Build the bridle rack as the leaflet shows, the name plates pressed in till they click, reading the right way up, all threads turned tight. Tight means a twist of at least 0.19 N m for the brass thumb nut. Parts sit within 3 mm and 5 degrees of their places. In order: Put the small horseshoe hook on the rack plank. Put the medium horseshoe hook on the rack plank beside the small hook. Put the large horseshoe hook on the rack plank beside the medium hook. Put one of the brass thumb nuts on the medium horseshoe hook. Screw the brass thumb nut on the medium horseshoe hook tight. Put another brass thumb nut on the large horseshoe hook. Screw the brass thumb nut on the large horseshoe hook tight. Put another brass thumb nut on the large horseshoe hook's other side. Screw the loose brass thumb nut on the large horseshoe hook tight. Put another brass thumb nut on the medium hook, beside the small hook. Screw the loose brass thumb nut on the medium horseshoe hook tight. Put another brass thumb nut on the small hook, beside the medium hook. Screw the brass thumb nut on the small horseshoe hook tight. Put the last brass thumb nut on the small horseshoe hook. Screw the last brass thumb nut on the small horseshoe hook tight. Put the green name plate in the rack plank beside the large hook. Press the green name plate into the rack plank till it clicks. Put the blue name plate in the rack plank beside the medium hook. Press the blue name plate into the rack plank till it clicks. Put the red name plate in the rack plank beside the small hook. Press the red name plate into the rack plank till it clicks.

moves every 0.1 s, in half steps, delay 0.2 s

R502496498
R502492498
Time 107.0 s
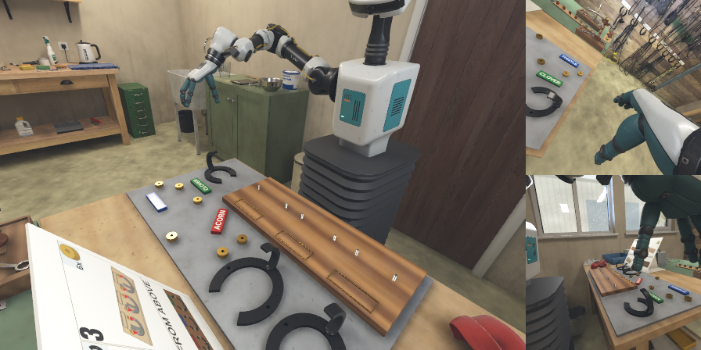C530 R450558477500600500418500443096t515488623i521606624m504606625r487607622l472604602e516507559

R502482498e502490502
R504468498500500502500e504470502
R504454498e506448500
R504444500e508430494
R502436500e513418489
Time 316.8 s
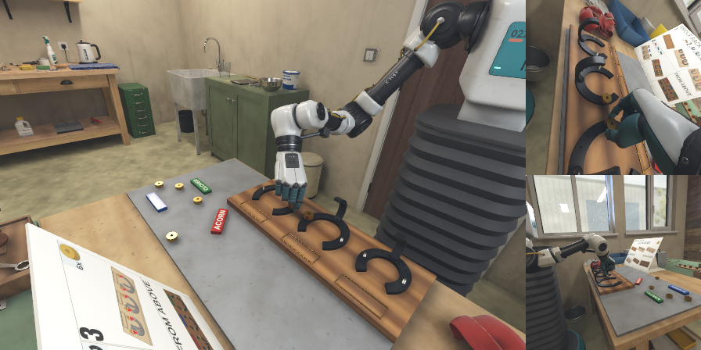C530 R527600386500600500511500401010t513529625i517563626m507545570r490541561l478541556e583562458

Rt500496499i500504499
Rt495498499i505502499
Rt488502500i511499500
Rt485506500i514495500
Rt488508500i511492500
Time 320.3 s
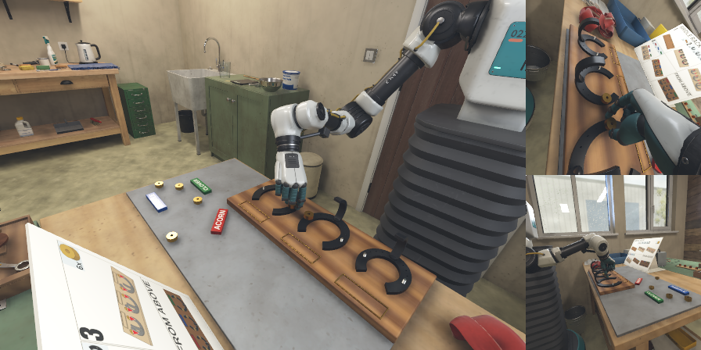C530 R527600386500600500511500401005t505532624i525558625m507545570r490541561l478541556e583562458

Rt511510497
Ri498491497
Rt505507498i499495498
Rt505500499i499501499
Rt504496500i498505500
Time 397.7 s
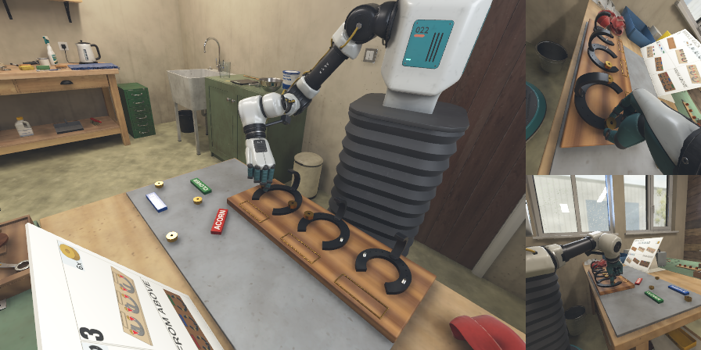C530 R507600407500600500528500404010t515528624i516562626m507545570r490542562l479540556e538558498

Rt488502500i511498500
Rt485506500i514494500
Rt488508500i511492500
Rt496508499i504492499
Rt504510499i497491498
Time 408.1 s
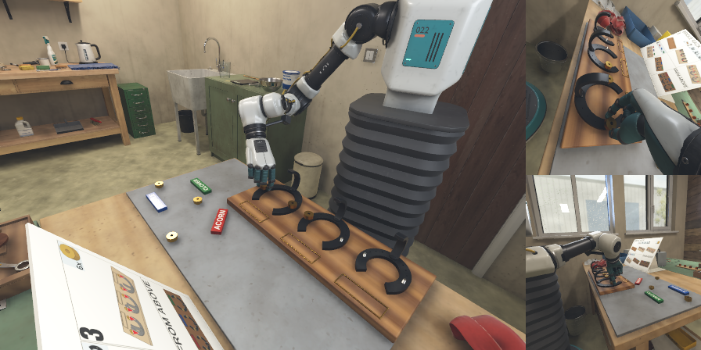C530 R508600407500600500528500404004t504532625i525559626m507544569r490541562l478540556e538558498

Rt511509498i495492497
hold
Rt505500500i497501500
Rt503497500i498503500
Rt502496499i499505500
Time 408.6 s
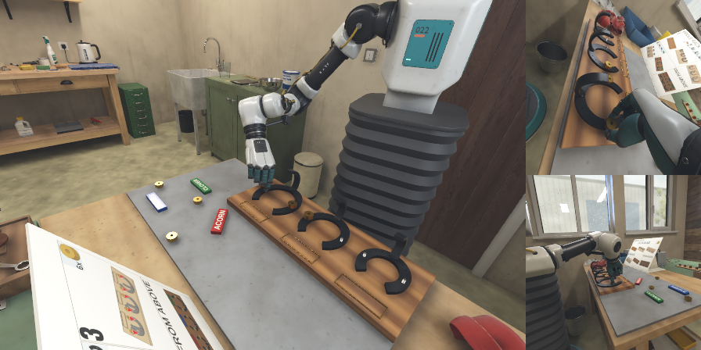C530 R508600407500600500528500404009t512528625i516562626m507544569r490541562l478540556e538558498

Rt499497500i502504500
Rt493499500i508501500
Rt487503500i512497500
Rt486507500i513493500
Rt491508500i508493500
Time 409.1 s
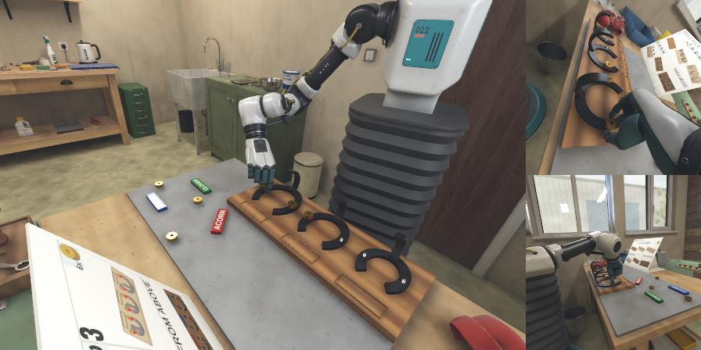C530 R507600407500600500528500404015t510524625i520566626m507544569r490541562l478540556e538558498

Rt500509500i501492499
Rt506511499i495490498
Rt509510498i494490497
Rt508505499i495493498
Rt509505500i496494498
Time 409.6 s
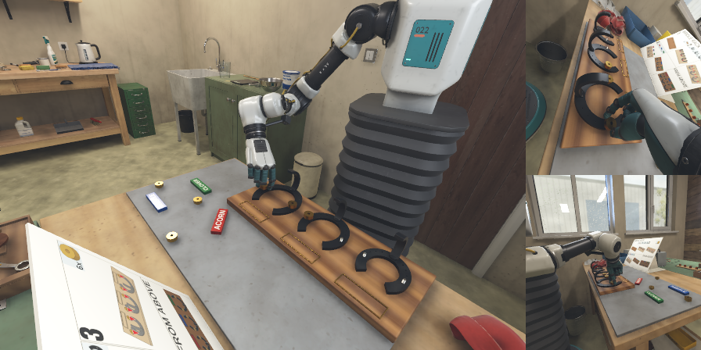C530 R507600407500600500528500404000t502535625i528557626m507544569r490541562l478540556e538558498

R502498498t509505499i495494497
Rt510505499i495494497
Rt511506498i494494497
Rt512506498i494494497
Rt512507498i494493497
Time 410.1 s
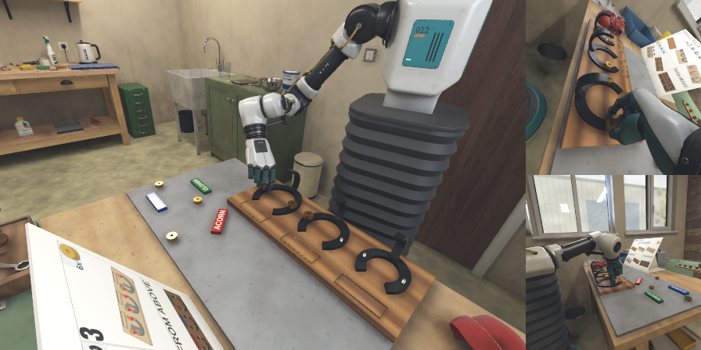C530 R508600407500600500528500404004t504532624i524558626m507544569r490541562l478540556e538558498

Rt512508498
Ri497492498
Rt506507498i499494498
R500498500500502500500t505501499i499500499
Rt504495500i499505500
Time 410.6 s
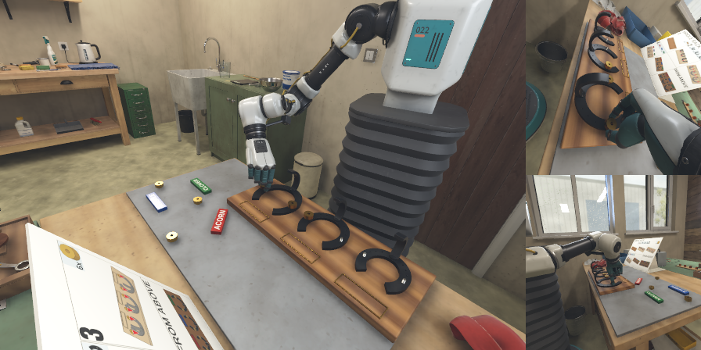C530 R508600407500600500528500404009t511529625i516561626m507544569r490541562l478540556e538558498

Ri499505500
hold
hold
hold
hold
Rt500501500m500500502r500500502l500500501
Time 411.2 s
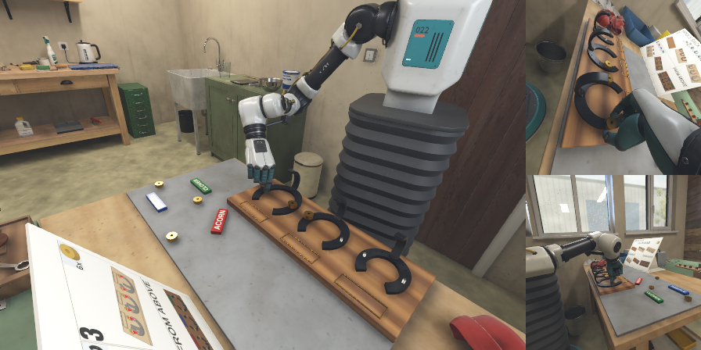C530 R507600407500600500528500404016t515524624i515567626m507544570r490541562l478540556e538558498

Ri500502500l500500502
Rm500500502
R502496498m500500502r500500502l500500502
R502494498m500500502
Rm500500502
R502494498r500500501l501499501
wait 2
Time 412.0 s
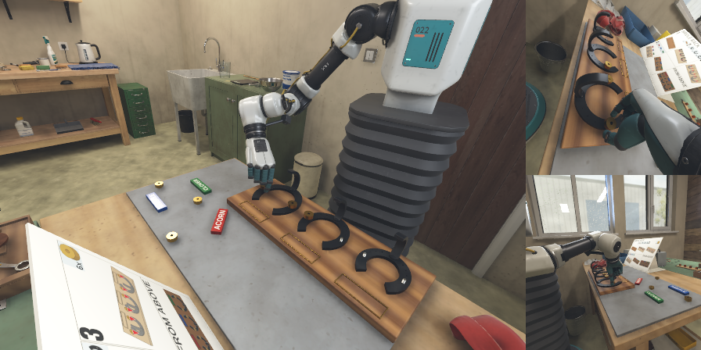C530 R508600407500600500528500404016t515525624i515569626m507543573r490541565l478540559e538557499

hold
Rt500505500i500494500
hold
Rt500505500i500494500
Rt500500499i501494500
Rt500508498i501492498
Rt502518495i503483494m500500497r499500497l500500498
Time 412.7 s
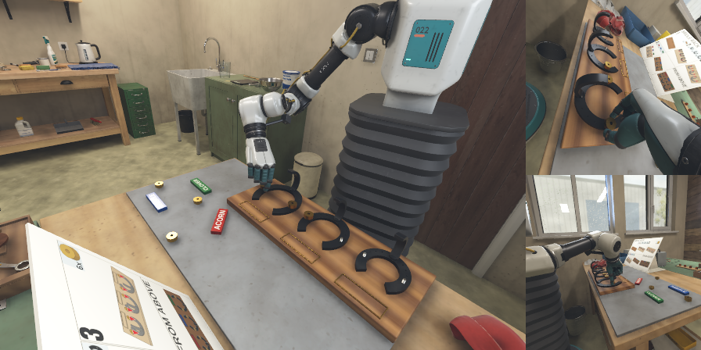C530 R508599407500600500528500404012t515527625i515565626m507543574r491541566l479539560e538557499

Rt502523493i503480492l501500497
Rt502514496i502488496m500500497
R502498498502506500500t502513497i501490497m500500497r500500497l501501497
R500498498500520500500t503515496i502487496m500500497
R502498498500532500500t502512497i501489496m500500497r500500497l500500498
R502498498500540500500t503515496i502487495m500500497r500501497l500500498
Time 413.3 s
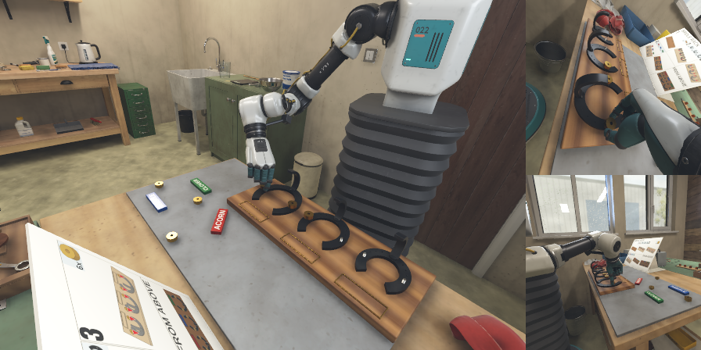C530 R508599407500600500525500403010t514528624i516562626m507544569r490540562l479539556e538558499

R502498498500542500500t504518495i502484494m500500497l500500498
R500498498500542500500t505521494i503481493m500500497r500501497l500501498
R500496498500542500500t506523492i503479492m500500497l500501498
R502498498502542500500t507525491i504477491m500501498r500501498
R504498498502542500500t507527490i504476490l500501499
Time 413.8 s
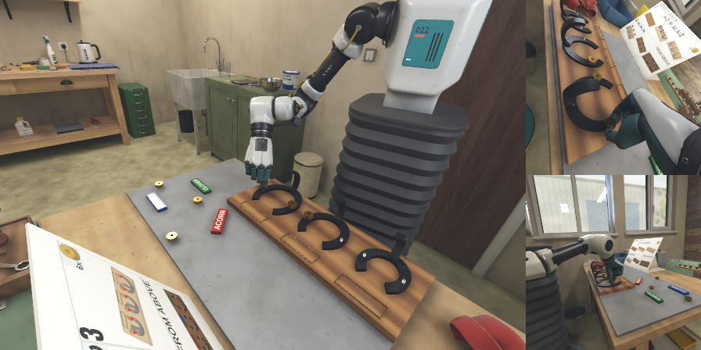C530 R507599407500600500494500400009t512529624i515562625m507544565r490541558l479540553e545560500

R504496498500542502500t508526491r500501499l500501499
R504498498500544502500m500501499l500501499
R506498496500542500500t511525491i494477489
R506496496502542500500t514524491i491477488
R504496496502542500500t517523491
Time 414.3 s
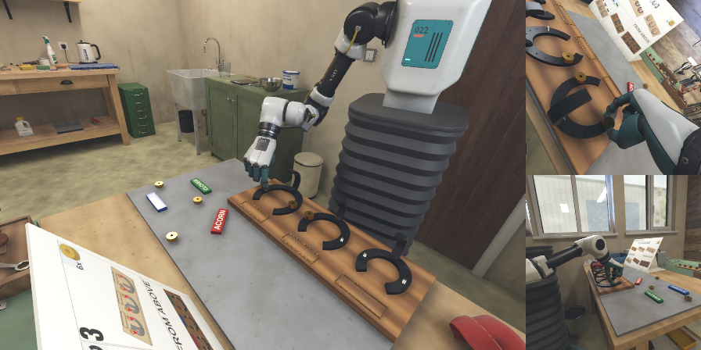C530 R507600408500600500460500408003t508533623i529557625m507545563r490542556l478542551e557567496

R500498498502542500500t518526490i501478490
R500498498500542500500
R502496498500536500500
R502496496500522500500
R502498496t516526489i499476489
